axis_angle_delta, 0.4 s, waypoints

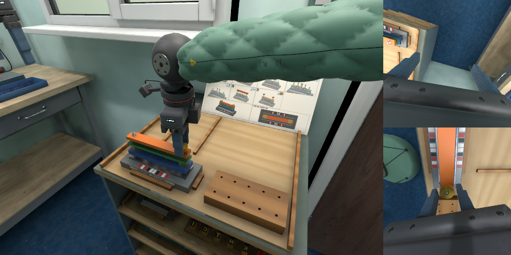R 641 -3 126, 0 0 -100, 99 14 0, 38. L 590 404 324, 0 0 -100, 0 100 0, 110. Base. Camera 309 -170 431, 76 32 -56, 37 -93 -3

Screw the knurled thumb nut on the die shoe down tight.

right position: 0.0 0.0 0.0; rotation: 0.00 0.00 1.00 47.9
left position: 0.0 0.0 0.0; rotation: 0.80 -0.60 0.00 0.1
base: 0.0 0.1 0.0
